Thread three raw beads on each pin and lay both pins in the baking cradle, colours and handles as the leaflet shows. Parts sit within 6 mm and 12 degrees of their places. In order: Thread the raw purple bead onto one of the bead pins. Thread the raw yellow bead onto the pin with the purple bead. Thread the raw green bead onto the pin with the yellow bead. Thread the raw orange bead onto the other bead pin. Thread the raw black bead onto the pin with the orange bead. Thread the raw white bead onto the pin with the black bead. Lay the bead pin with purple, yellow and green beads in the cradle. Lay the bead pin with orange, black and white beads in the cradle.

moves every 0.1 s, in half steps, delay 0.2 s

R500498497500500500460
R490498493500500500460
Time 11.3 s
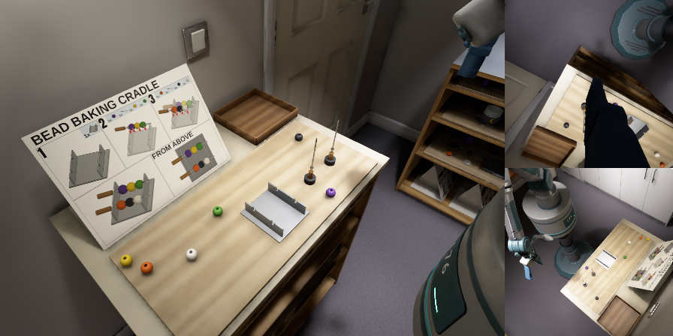C545 R612585402500600499452499412090e605446343

R472502488500500500460
R447504479500500500460
R421508471
R406510463
R399512462
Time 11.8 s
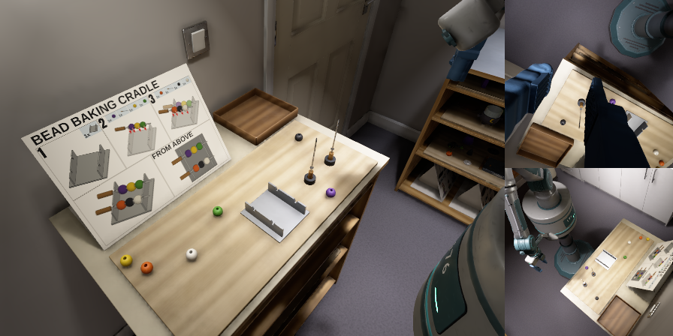C545 R604586400501600499452499412038e602446342

R397512463
R396514462
R396514462500496503500
R394512460500490503500
R399512462501484504500
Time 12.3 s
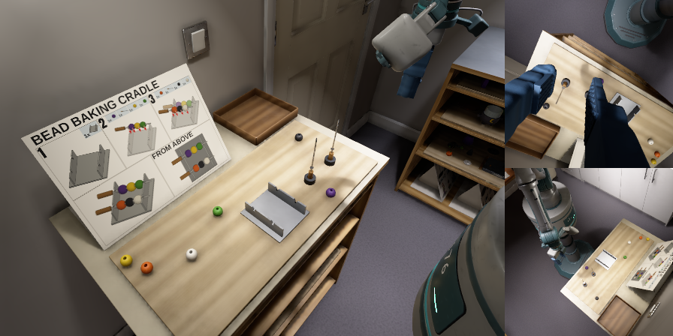C545 R576590391501600499452500412038e589445340

R406512466501478504500
R423510472500480503500
R444506479500486503500
R468502487
hold
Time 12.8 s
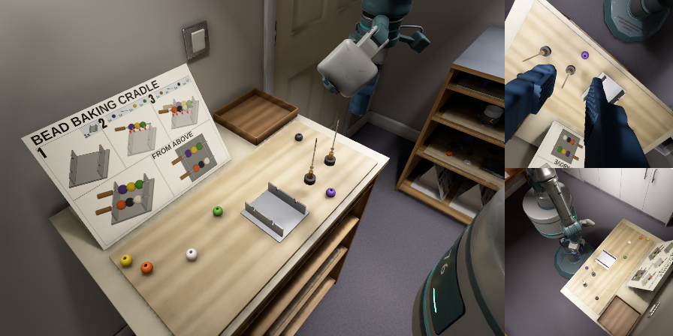C545 R552594383501600500466500406038e575447339

hold
hold
hold
hold
R502496493
hold
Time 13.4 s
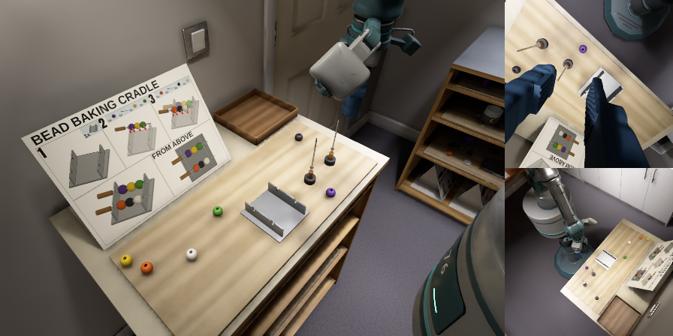C545 R549594383500600500467500405038e573448338

hold
hold
hold
R500500497
R500506497e497512503
R500516497e499522501
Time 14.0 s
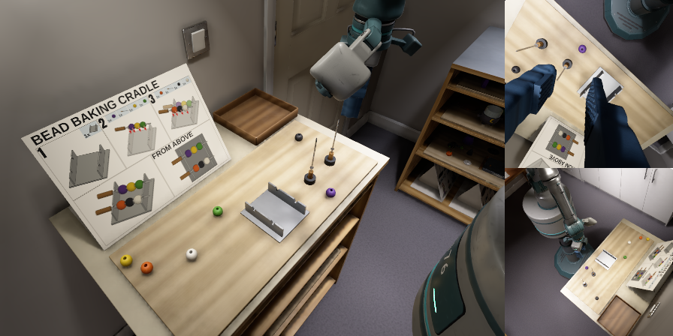C545 R549594382500600500467500405038e573447338

R501528496e500532500
R501536496e499540501
R501544496e496546504
R501550499e494550508
R501548499e496548507
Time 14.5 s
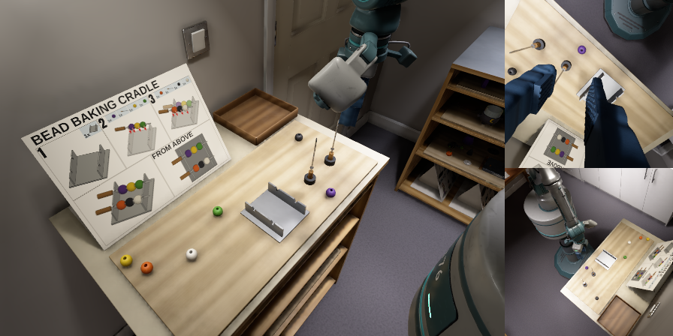C545 R549600382500600500467500405038e573454338

R500540497e497544503
R501534496e499540499
R501536496e499542499
R501540499e499544501
R501542499e497546503
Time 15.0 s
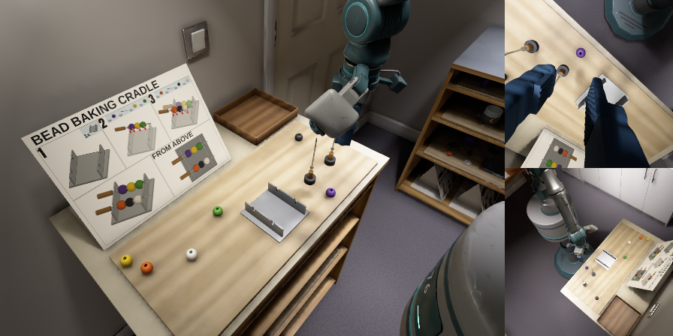C545 R549613382500600500467500405038e572466339

R500542497e497544503
R500538497e497542500
R500538497e499542501
R500536497e499542501
R501536496e500540500
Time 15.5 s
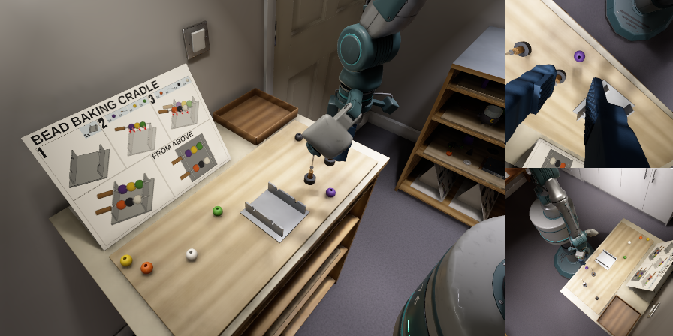C545 R549625382500600500467500405038e572477339

R501536499e499542501
R501540499e497544503
R500540497e499544501
R501540496e497544500
R501536496e499542499
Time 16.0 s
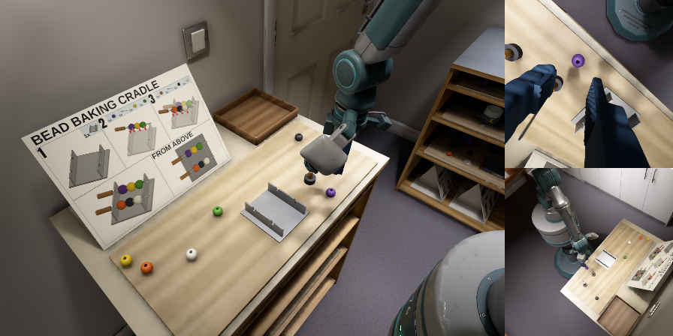C545 R549636382500600500467500405038e572488339

R501538499e499542501
R501538499e497544503
R500538497e499542501
R500534497e499540499
R500528497e501538496
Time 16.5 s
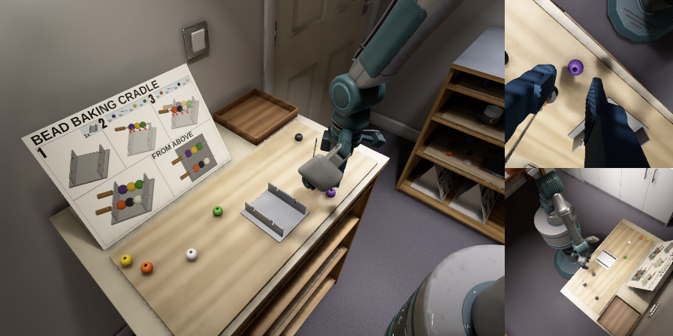C545 R549647382500600500467500405038e572499339

R501520499e503530494
R501510496e500516497
hold
R500498497
hold
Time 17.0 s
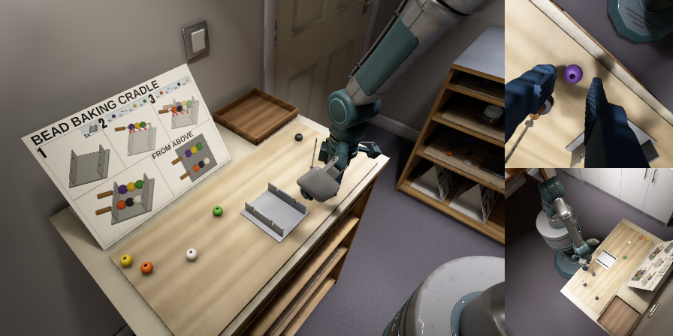C545 R549654382500600500467500405038e573507338

hold
hold
R506514503
R508528509
R506534509
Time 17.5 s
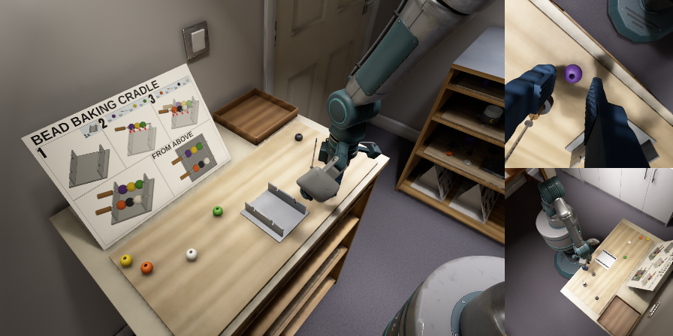C545 R549654382500600500467500405038e573507338

R503530503
R501524499
R501520499
hold
R501502499
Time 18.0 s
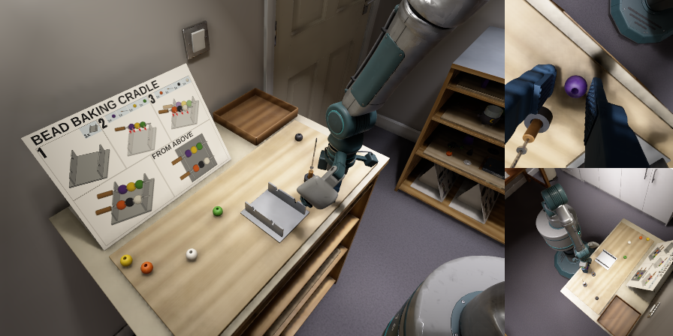C545 R550662384500600500467500405038e570512345

hold
R501500499500500500485
hold
hold
hold
R500496497
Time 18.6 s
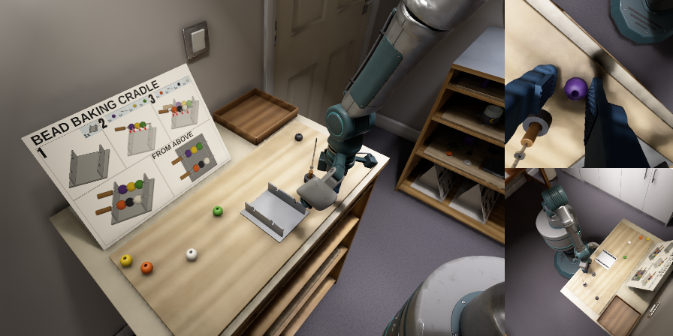C545 R550663384500600500467499405030e570513346

R500484497
R500466497
R500442497
R500424497
R499410501
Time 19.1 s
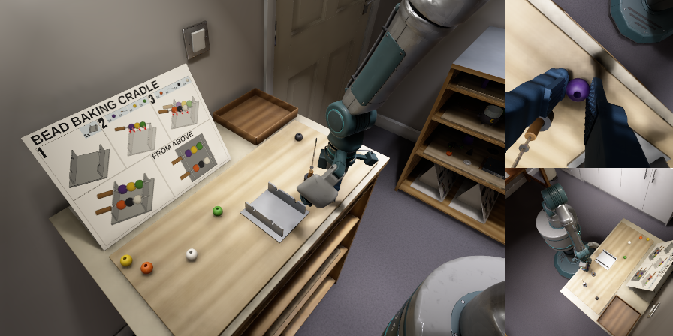C545 R550660384500600500467500405024e571511343

R496404504
R491402508500502500500
R484404513499506499500
R473410524499512499500
R464420535500516500500
